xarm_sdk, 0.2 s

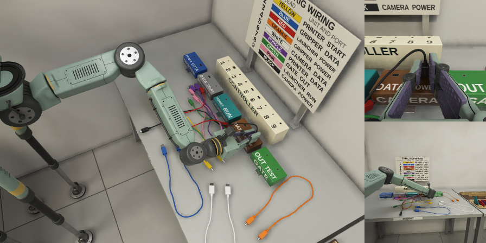R 927 -247 73, 97 12 -21, 12 -99 0, 13. Base. Camera 523 -655 896, 19 54 -82, 94 -33 0
arm.set_servo_cartesian([926.6, -246.7, 72.9, -179.0, -77.8, 5.9])
arm.set_gripper_position(90)
base.move(0.0, 0.0, 0.0)

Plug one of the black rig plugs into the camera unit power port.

arm.set_servo_cartesian([926.4, -246.7, 77.8, -178.8, -77.3, 5.7])
arm.set_gripper_position(2)
